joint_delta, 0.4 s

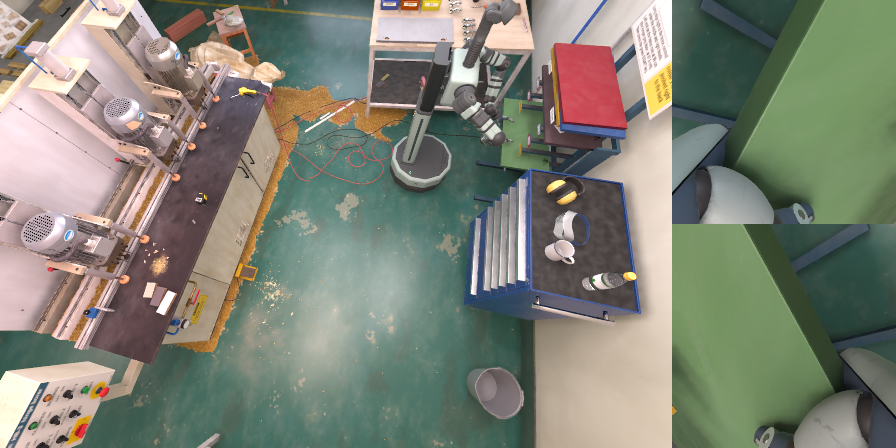R joints 65 22 44 91 -40 61 89, 533 -83 676, 97 17 14, 15 0 -99, 12, tips 12 29 102, 17 54 105, 4 54 104, -11 53 102. L joints 68 22 41 93 -38 63 92, 532 95 678, 98 -17 13, -14 -3 99, 12, tips 12 -28 103, 18 -53 106, 3 -53 104, -11 -52 101. Torso joints 649. Base. Camera -270 -1543 2327, -14 34 -93, 97 24 -6

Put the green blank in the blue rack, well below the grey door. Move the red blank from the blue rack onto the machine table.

R499498504491504496503488t503522490i499472485m500488495r501491496 L501500501494500496501488t500473487i498531483m501517491r501509496
